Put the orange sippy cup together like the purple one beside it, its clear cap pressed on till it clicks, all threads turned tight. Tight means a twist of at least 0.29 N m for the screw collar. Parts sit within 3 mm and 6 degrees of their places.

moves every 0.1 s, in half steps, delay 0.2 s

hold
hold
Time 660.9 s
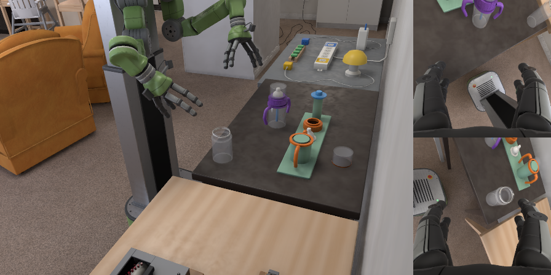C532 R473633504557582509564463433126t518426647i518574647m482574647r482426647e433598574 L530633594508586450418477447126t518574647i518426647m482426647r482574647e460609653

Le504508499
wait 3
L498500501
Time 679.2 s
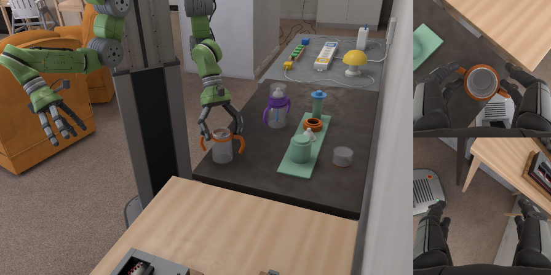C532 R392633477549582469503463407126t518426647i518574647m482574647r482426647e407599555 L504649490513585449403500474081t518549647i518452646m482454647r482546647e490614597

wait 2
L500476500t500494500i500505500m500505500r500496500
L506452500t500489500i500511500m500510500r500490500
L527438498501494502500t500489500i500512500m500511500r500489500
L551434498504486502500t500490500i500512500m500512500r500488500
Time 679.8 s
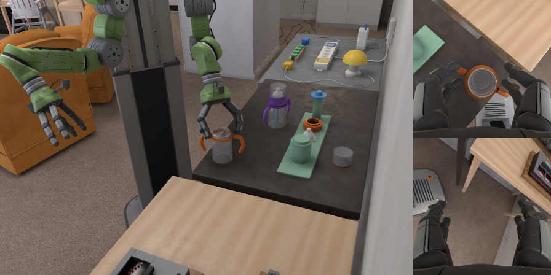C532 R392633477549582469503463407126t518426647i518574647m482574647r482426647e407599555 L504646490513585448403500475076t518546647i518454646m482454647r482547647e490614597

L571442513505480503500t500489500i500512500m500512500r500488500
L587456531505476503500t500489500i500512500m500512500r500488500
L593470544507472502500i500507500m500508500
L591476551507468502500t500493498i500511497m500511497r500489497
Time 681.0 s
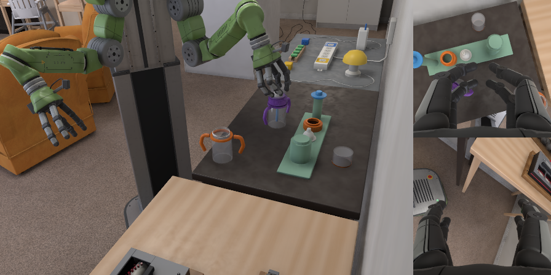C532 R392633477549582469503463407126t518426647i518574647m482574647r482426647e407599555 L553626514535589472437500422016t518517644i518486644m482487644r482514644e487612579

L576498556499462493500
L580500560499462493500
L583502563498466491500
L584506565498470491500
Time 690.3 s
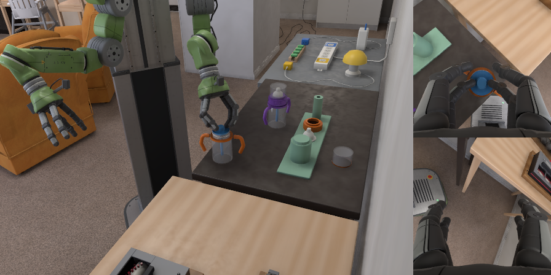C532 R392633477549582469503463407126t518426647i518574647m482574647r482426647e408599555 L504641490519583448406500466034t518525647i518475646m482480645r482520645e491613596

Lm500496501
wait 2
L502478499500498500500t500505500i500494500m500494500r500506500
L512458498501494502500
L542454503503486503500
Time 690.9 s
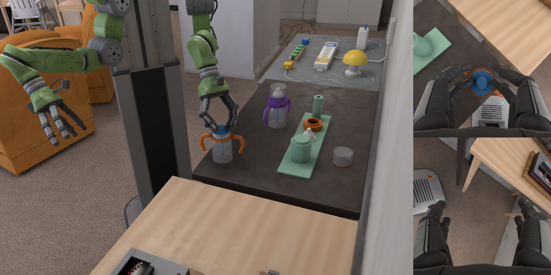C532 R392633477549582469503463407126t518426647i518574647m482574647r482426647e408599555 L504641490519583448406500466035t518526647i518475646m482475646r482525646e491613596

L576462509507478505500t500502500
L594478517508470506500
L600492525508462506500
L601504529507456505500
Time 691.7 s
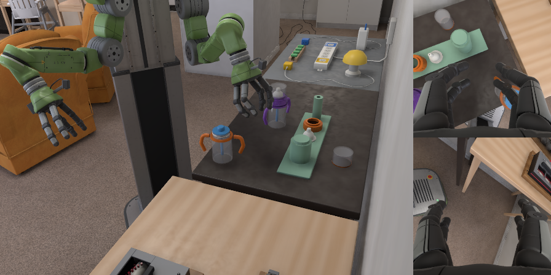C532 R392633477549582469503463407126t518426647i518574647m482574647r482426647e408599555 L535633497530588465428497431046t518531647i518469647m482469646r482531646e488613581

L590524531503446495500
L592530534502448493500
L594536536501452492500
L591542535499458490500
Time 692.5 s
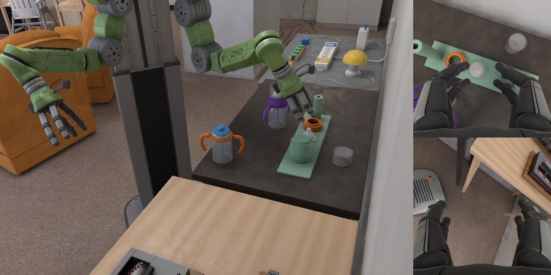C532 R392633477549582469503463407126t518426647i518574647m482574647r482426647e408599555 L575646511550586496491501400046t518531647i518469647m482469646r482531646e496615569

L505512503
L498504501
hold
hold
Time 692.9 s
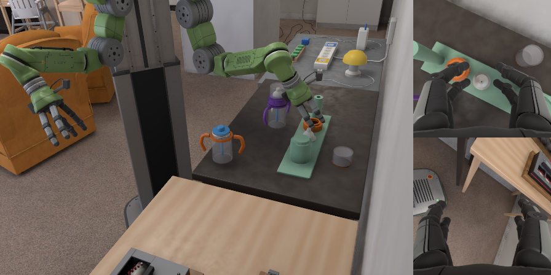C532 R393633477548582469503463407126t518426647i518574647m482574647r482426647e408599555 L581653513552585500499500400046t518531647i518469647m482469646r482531646e497616568

hold
L498514501
L498530501
L500536500
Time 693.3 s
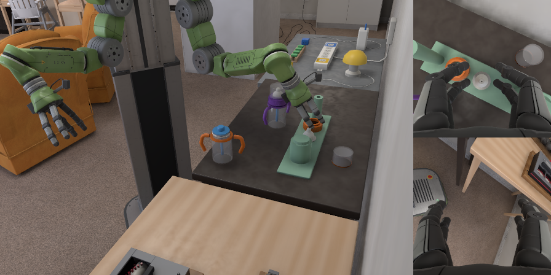C532 R392633477548582469503463407126t518426647i518574647m482574647r482426647e408599555 L581654513553585499499500400046t518531647i518469647m482469646r482531646e497616569

L498538501
L498534501499498498500
L498530501
L498522501
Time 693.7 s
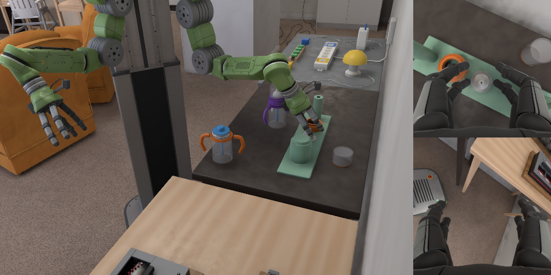C532 R392633477548582469503463407126t518426647i518574647m482574647r482426647e408599555 L581662513553585500499500400046t518531647i518469647m482469646r482531646e496617569

L498514501
hold
hold
hold
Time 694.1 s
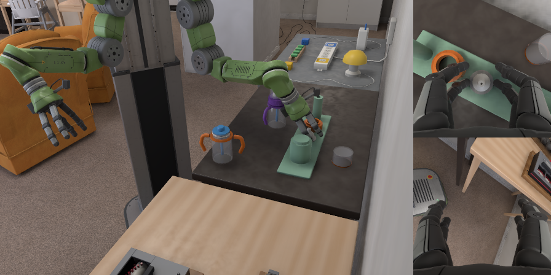C532 R392633477548582469503463407126t518426647i518574647m482574647r482426647e408599555 L581666513553585500500500400046t518531647i518469647m482469646r482531646e496617570

hold
Lt500497500i500503500m500502500r500498500
Lt500495500i500505500m500504500r500496500
Lt500495500m500504500r500495500
Lt500495500i500505500m500504500r500496500
Lt500496500i500504500m500504500r500496500
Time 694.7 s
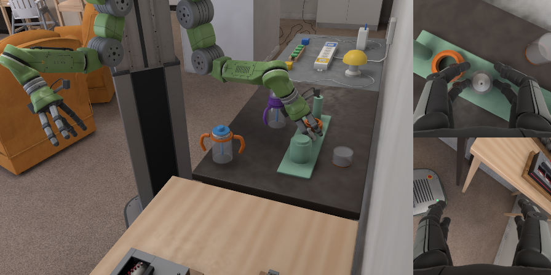C532 R392633477548582469503463407126t518426647i518574647m482574647r482426647e408599555 L581666513553585500500500400040t518527647i518472647m482471646r482528646e496617570

Lt500497499i500504499
Lt500491497i500513496m500513496r500487496
Lt500485494i500521492m500522492r500478492
Lt500488496i500517494m500520493r500480493
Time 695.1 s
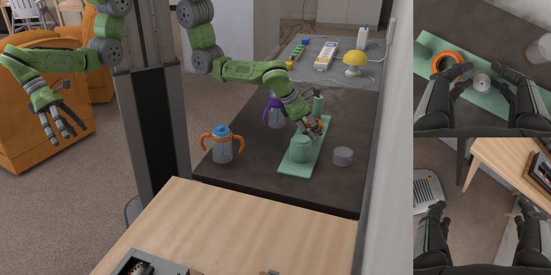C532 R392633477548582469503463407126t518426647i518574647m482574647r482426647e408599555 L581666513553585500500500400030t518522646i518477646m482475646r482525646e496617570

Lt500508503i500491504m500501501r500499501
hold
hold
Lm500503500
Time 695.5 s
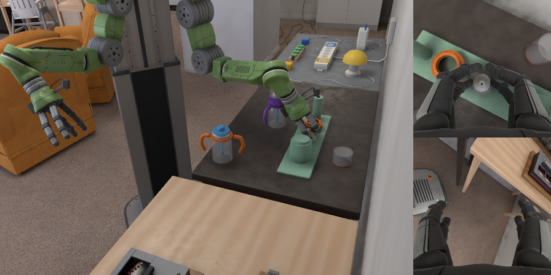C532 R392633477548582469503463407126t518426647i518574647m482574647r482426647e408599555 L581666513553585500500500400013t518516645i518487644m482475646r482524646e496617570

L497488503
L493466501i500499500m500504500r500497500
L475446492
L449434483m500504500r500496500
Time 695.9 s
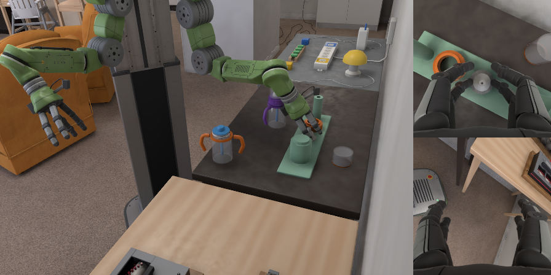C532 R392633477548582469503463407126t518426647i518574647m482574647r482426647e408599555 L581664513553585500500500400029t518523647i518478647m482475647r482525647e495617570

L426432479500502500500m500505499r500496499
L414436476501506502500
L408444473502518506500r500495499
L407448471503530510500m500505498r500495499
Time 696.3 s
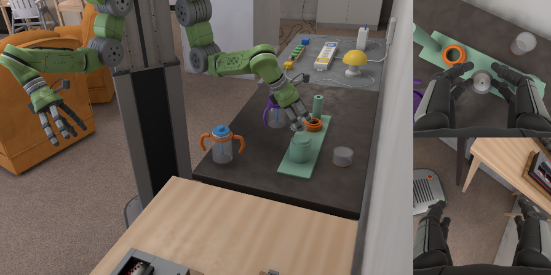C532 R392633477548582469503463407126t518426647i518574647m482574647r482426647e408599555 L569651510553585499499500400030t518523647i518477647m482476648r482525648e493616572

L410454474505542512500r500495498
L414460476503550510500m500505498r500494498
L419466479502554509500
L426470481501554507500m500506498
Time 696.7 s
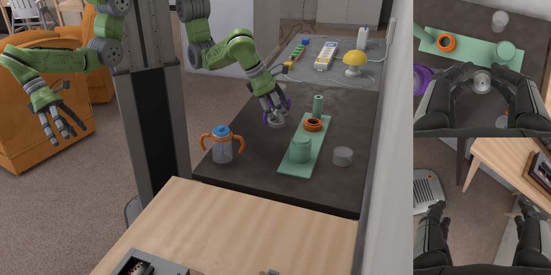C532 R392633477548582469503463407126t518426647i518574647m482574647r482426647e408599555 L549640504547588489474501403030t518523647i518477647m482476647r482525647e491614575

L431472480500554506500r500494498
L431476480497556503500
L428478480496556501500
L422480477493554498500r500493498
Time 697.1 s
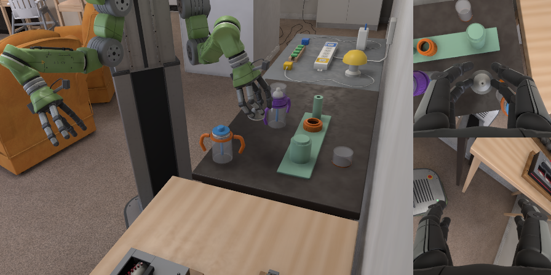C532 R392633477549582469503463407126t518426647i518574647m482574647r482426647e408599555 L533633499536589472438500421030t518523647i518477647m482476647r482524647e490612581

L413484475492552497500m500507498
L404492474492548494500
L417510476493538495500
L446534486493524498500r500493498
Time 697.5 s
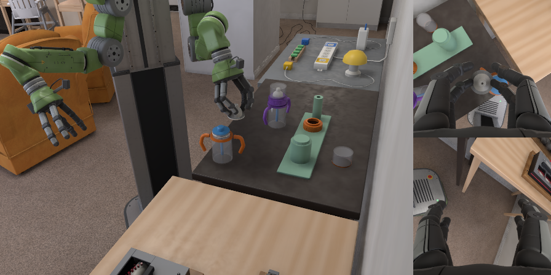C532 R392633477549582469503463407126t518426647i518574647m482574647r482426647e408599555 L515630493524587457413500451030t518523647i518477647m482476647r482524647e489612587

L475538492497514500500r500492498
L490524498498506501500m500508498
hold
L501502502
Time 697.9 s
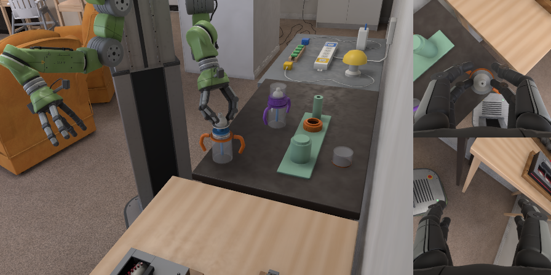C532 R392633477549582469503463407126t518426647i518574647m482574647r482426647e408599555 L504635490518585451406501466030t518523647i518477647m482476647r482524647e491612591

hold
Lr500491498
hold
Lm500509498
hold
L500502500
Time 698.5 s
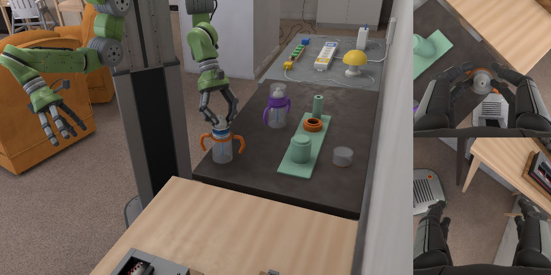C532 R392633477549582469503463407126t518426647i518574647m482574647r482426647e408599555 L505636490518585450406500466030t518523647i518477647m482476647r482524647e491612592

L500508500r500491498
L498512501
L498514501
L500514500m500510498
L500510500
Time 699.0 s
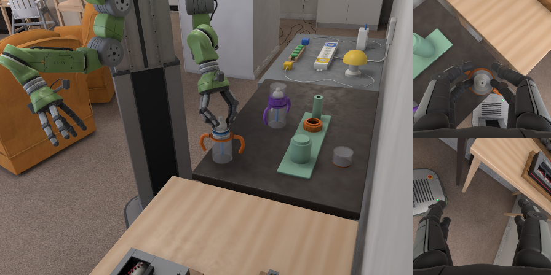C532 R392633477549582469503463407126t518426647i518574647m482574647r482426647e408599555 L504638490518585450406500466030t518523647i518477647m482476647r482524647e491613593

L501506502r500490498
Lm500510497
hold
Lr500490497
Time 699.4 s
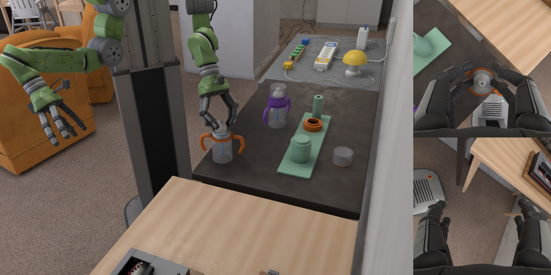C532 R392633477549582469503463407126t518426647i518574647m482574647r482426647e408599555 L505640490518585450406500466030t518523647i518477647m482476647r482524647e491613593

hold
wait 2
Lt500506500i500494500m500504497r500496498
Lt500511500i500488500m500497498r500503498
Lt500511500m500494498r500506498
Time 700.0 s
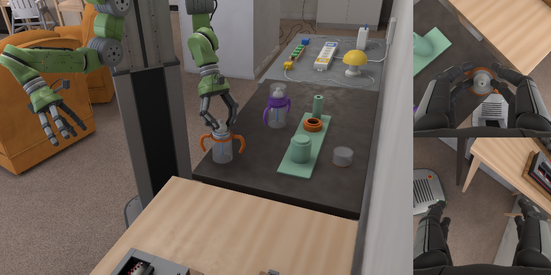C532 R392633477549582469503463407126t518426647i518574647m482574647r482426647e408599555 L505640490518585450406500466030t518523647i518477647m482476647r482524647e491613594

Lt500506500m500493499r500507499
Lm500492501r500508501
L498500501
Lm500496501r500504501
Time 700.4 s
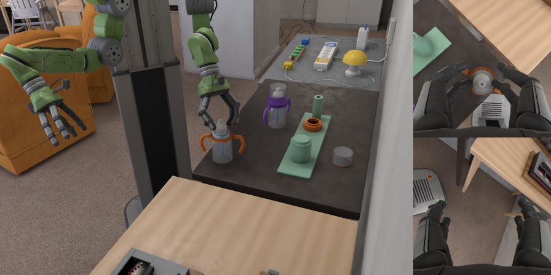C532 R392633477549582469503463407126t518426647i518574647m482574647r482426647e408599555 L505640490518585450406500466052t518534647i518466647m482471645r482528645e491613594

hold
hold
R494500471493486501500t500503500i500497500m500497500r500503500 L500476500t500503500i500497500m500497501r500504501
R488500439484472503500t500509500i500491500m500491500r500509500 L504450499500498500500t500508500i500493500m500492501r500508501
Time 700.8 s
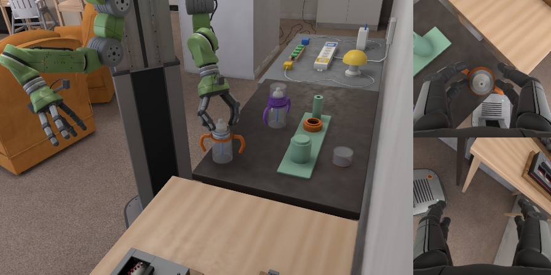C532 R392633477549582469503463407126t518426647i518574647m482574647r482426647e408599555 L504640490518585450406500466053t518534647i518465647m482466646r482534646e491613594

R487502414475458505500t500512500i500488500m500488500r500512500 L522436489501488507500t500507500i500493500m500493500r500507500
R496508400468446506500t500510500i500489500m500489500r500511500 L546434479500476516500
R524514405460436508500t500507500i500491500m500491500r500509500 L574444494501464523500
R554518422450430509500t500506500i500496500m500496500r500504500 L594462517504456526500
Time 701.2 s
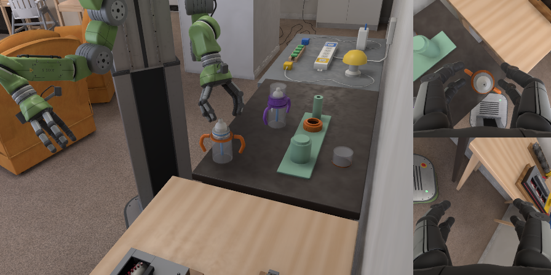C532 R391634463554579471526452417110t518437647i518563647m482563647r482437647e400601546 L508630489517586451408496460066t518541647i518459647m482459647r482541647e491612589

R576518459443426507500t500501500i500500499m500500499r500500499 L603478538505446530500
R585516495440424507500t500502501i500489501m500489501r500511501 L605488549505438533500
R585514517436426505500t500497500i500499500m500499500r500501500 L603494556504428536500
R580514526434428503500t500501500i500498500m500498500r500502500 L599500557507420536500
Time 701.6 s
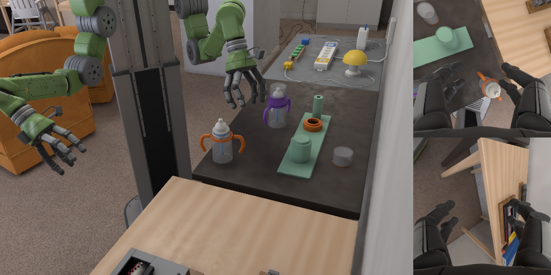C532 R403638449565572475563431464099t518442647i518558647m482558647r482442647e393606533 L527623493515590459430480431068t518542647i518458647m482458646r482542647e491610577

R575516533433430502500t500502499i500504499m500504499r500496499 L595508556509414535500
R574516534431432499500e508514519 L591514554510410533500e533468477
R576516540428436499500e514524541 L589520555510408531500e530456485
R581514546425440498500e512522548 L588526559512408526500e532460486
